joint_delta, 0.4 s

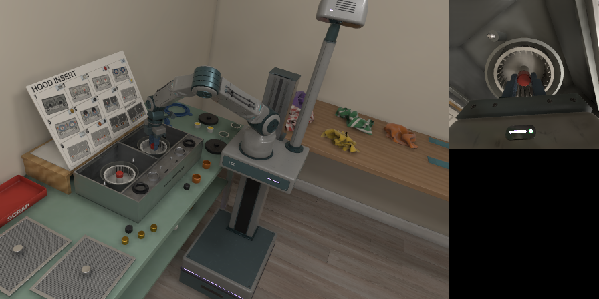R joints 29 54 -54 112 61 49 88, 231 -442 908, 0 0 -100, 42 91 0, 29. Torso joints 591. Base. Camera 1362 277 1834, -79 -26 -56, -41 90 16

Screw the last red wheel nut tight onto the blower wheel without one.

R513486521503487485405515 B500500500
